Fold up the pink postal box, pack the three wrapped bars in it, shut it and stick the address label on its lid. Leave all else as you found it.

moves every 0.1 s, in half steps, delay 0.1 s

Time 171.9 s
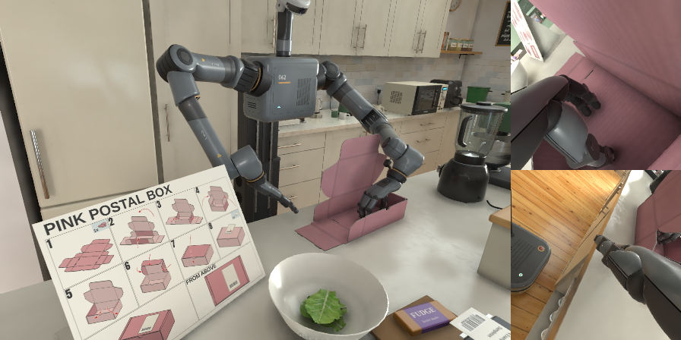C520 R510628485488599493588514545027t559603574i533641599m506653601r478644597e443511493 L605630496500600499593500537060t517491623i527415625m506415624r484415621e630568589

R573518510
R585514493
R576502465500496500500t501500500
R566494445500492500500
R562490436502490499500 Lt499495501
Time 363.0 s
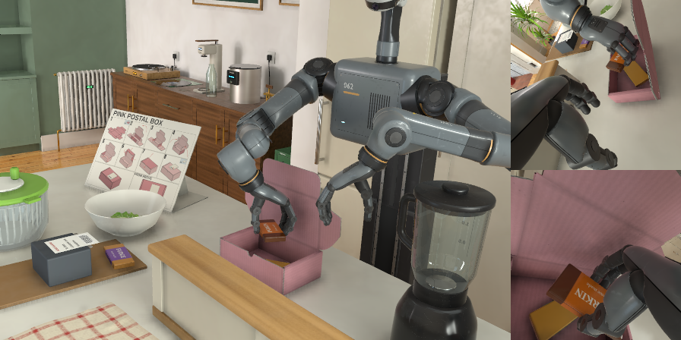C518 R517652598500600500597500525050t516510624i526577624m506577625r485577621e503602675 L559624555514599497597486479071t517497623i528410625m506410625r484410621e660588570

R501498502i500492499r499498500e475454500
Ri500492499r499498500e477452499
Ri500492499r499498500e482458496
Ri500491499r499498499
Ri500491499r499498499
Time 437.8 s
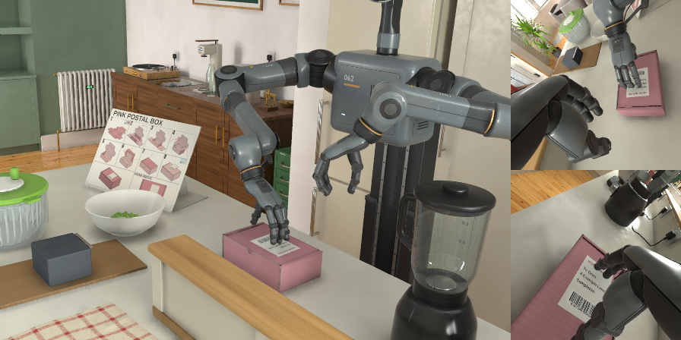C518 R515654606496600505564506424096t517488622i529606623m506604625r482606621e484571703 L554607561509600498596491475035t517479624i526427625m506427625r485427621e659568568

R500456500e500460500 L500458500e500460500
R500464500e502462499 L499462498e500460500
R500466500e501460497 L499464498e500458500
R500474500e501466497 L500474500e501464502
hold
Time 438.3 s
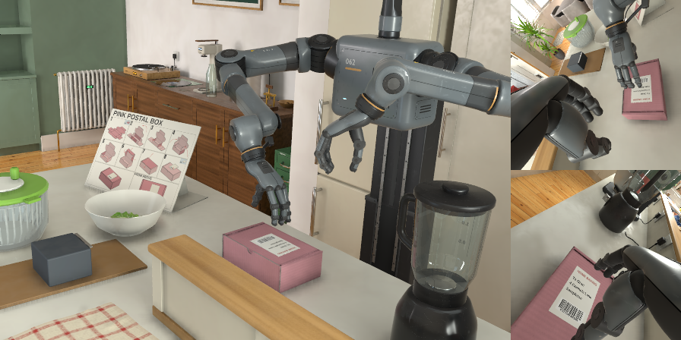C518 R515642606496600505564506424096t517488622i529606623m506606624r482606621e484560703 L554595561508600498596491475035t517479624i526427625m506427625r485427621e659557568

hold
hold
hold
hold
hold
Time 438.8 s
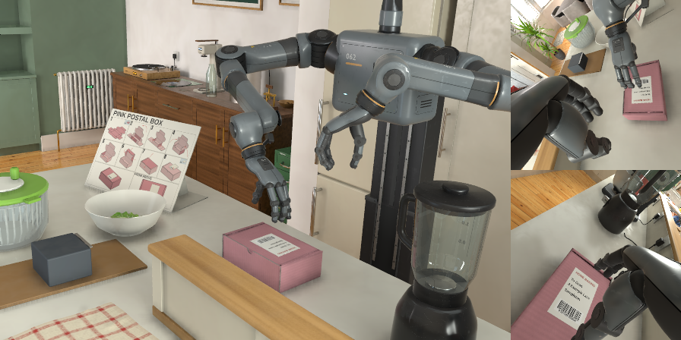C518 R515642606496600505564506424096t517488622i529606623m506606624r482606621e484560703 L554595561508600498596491475035t517479624i526427625m506427625r485427621e659556568

hold
hold
hold
hold
hold
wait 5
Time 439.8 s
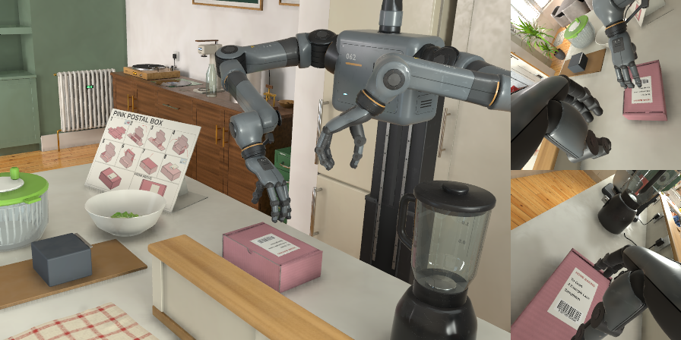C518 R515642606496600505564506424096t517488622i529606623m506606624r482606621e484560703 L554595561508600498596491475035t517479624i526427625m506427625r485427621e659556568

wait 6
R500492500e500492500 L500492500e500492500
R500476500e500478500 L500476500e500476500
R500464500e500466500 L500464500e500464500
R501466502e500464500 L501464502e500464500
R501476502e500474500 L501476502e500476500
hold
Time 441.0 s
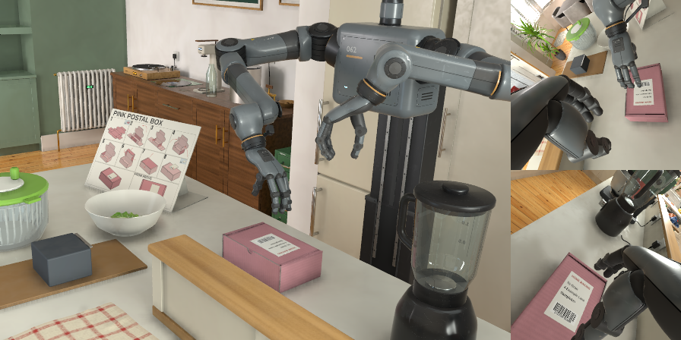C518 R516634606496600504564506424096t517488622i529606623m506606624r482606621e484553703 L554587561508600498596491475035t517479624i526427625m506427625r485427621e659549568

hold
hold
hold
hold
L501498502
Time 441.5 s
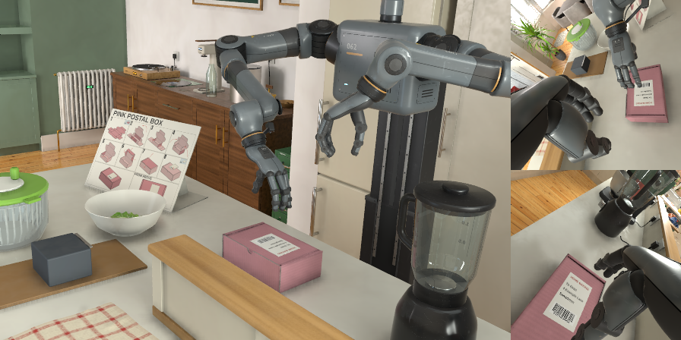C518 R515634606496600505564506424096t517488622i529606623m506606624r482606621e484553703 L554587561509600498596491475035t517479624i526427625m506427625r485427621e659549568

hold
hold
hold
hold
hold
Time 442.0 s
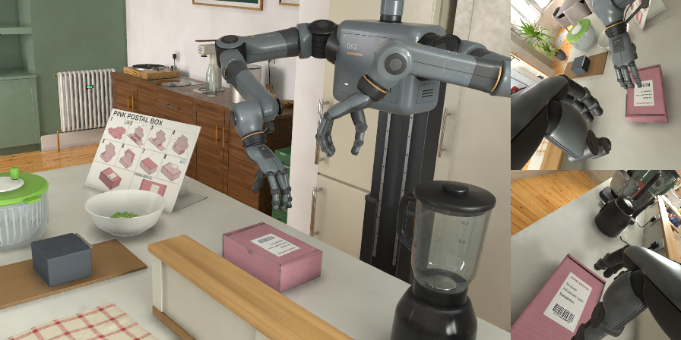C518 R515634606496600504564506424096t517488622i529606623m506606624r482606621e484553703 L554587561508600498596491475035t517479624i526427625m506427625r485427621e659549568

hold
hold
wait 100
R505528497499500498500t500507501i499494501m500497500r500499500
R512558493496500497500t500510501i499491501m500492500r501493500
R517570490496500497500m500495500r501489500
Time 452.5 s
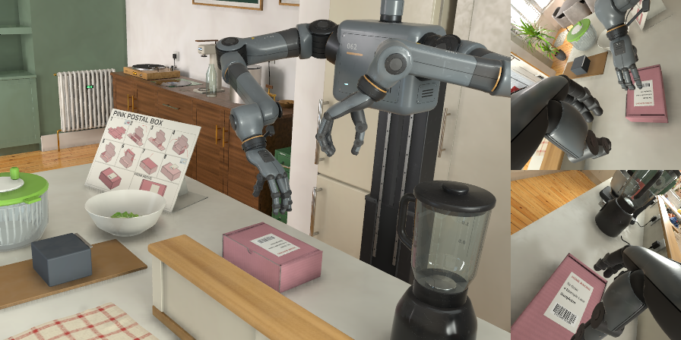C518 R517640606497600504564504424091t517494623i528600625m506603624r482604621e485557701 L554587561508600498596491475035t517479624i526427625m506427625r485427621e659549568

R516568488496500497500i499495500m500495500
R516566491495500496500t500502500i500499500m500499500r500496500
R514566492494500497500i500498500m500495500r500499500
R509564495i500499500e518534483
R503558498
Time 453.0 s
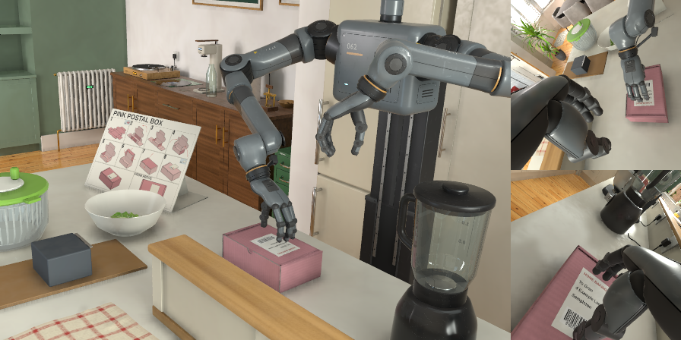C518 R521659603500600500565500424080t517498623i528595625m506596624r483596621e490568697 L554587561508600498596491475035t517479624i526427625m506427625r485427621e659549568

R500534500
R499510503
R498494505
R495478507t500501501
R478476522
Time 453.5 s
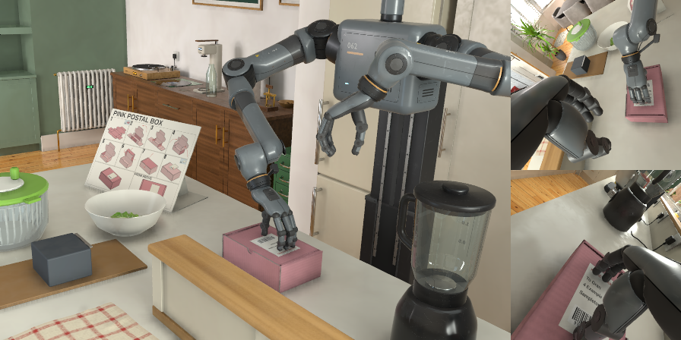C518 R521660603500600500564500424080t517498623i528595625m506595624r483596621e490569697 L554587561508600498596491475035t517479624i526427625m506427625r485427621e659549568

R466492542
R468516541
R477530529
R487524514
R496512505
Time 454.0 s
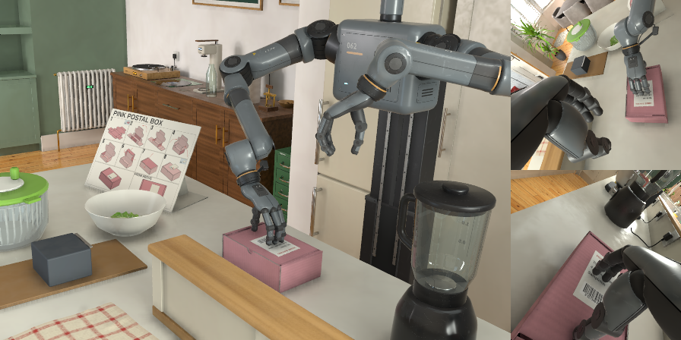C518 R514661611500600500564500423078t517500624i528595625m506595624r483595621e488568704 L554587561508600498596491475035t517479624i526427625m506427625r485427621e659548568

R497496504t500498499
R495478507e491480508
R478476522
R466492542
R471518542
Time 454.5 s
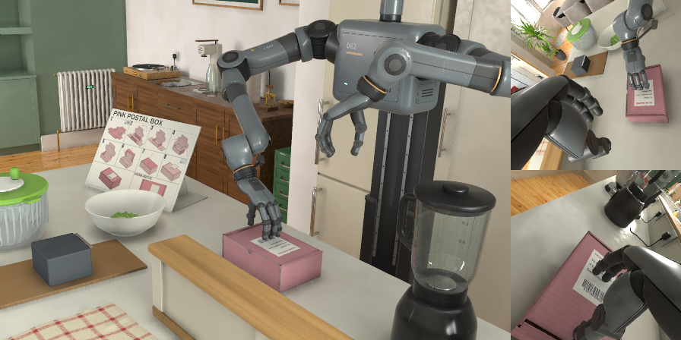C518 R510659616500600500564500423080t517498623i528595625m506595624r483595621e486564709 L554587561509600498596491475035t517479624i526427625m506427625r485427621e659549568

R479532528
R488524511
R495510503
R497492502
R495474503504502503500
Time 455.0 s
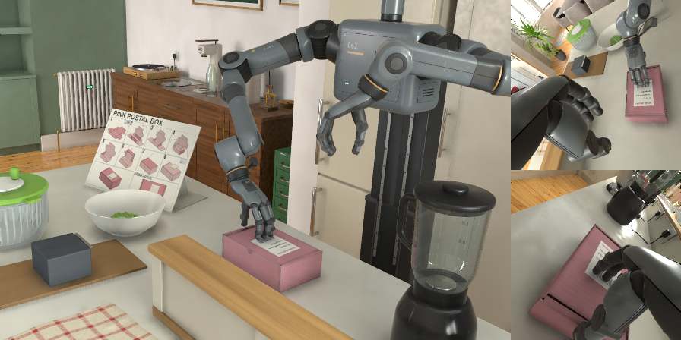C518 R507660620501600499564499423080t517498623i528595624m506595624r483595621e486566712 L554587561508600498596491475035t517479624i526427625m506427625r485427621e659549568

R488458507503512501500
R481454515502524499500
R477454520500530500500e489460538
R477454520500530500500
R478454517500530500500
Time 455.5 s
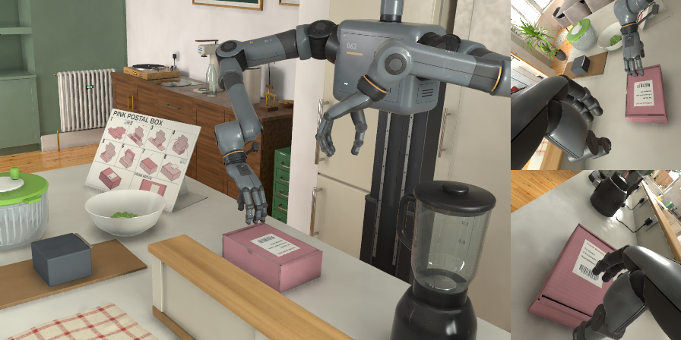C518 R502649624500600500547500412080t517498623i528595625m506595624r483595621e484557721 L554587561508600498596491475035t517479624i526427625m506427625r485427621e659549568

R478458514500528500500
R487476510500518500500
hold
R500500500
hold
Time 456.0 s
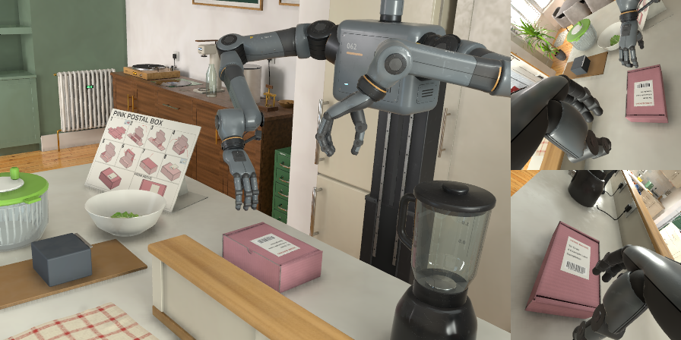C518 R499644626500600500534500406080t517498623i528595625m506595624r483595621e484554727 L554587561508600498596491475035t517479624i526427625m506427625r485427621e659549568

R498500501500502500500t500505500i500496500m500497500r500498500
R484498512497514502500t500510500i499491500m500491500r501493500
R470496524493528504500t500514500i499487500m500488500r501489500
R464496529492536502500t500513500i499487500m500488500r501489500
R464496529492536502500t500512500i499488500m500488500r501489500
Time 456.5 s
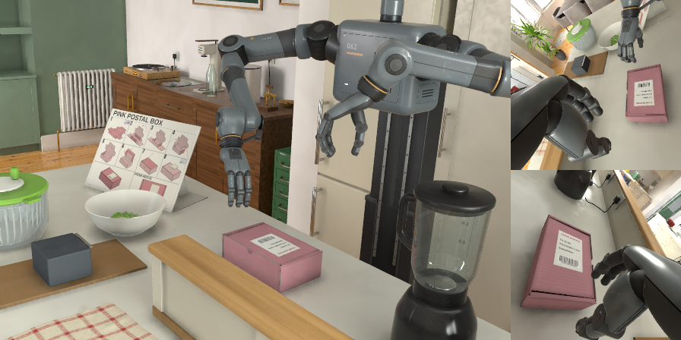C518 R493643629498600497517497401056t517511623i527583625m506584624r484586621e486557735 L554587561508600498596491475035t517479624i526427625m506427625r485427621e659549568

R464496529493536504500t500503500i500499500m500499500
R463498528493536504500t500507500i500497500m500499500r501493500
R465498527493536504500t500501500i500498500m500497500r500497500
R465496527491536505500t500499500i500499500m500499500r500497500
R465496527491536505500t500505500i500496500m500497500
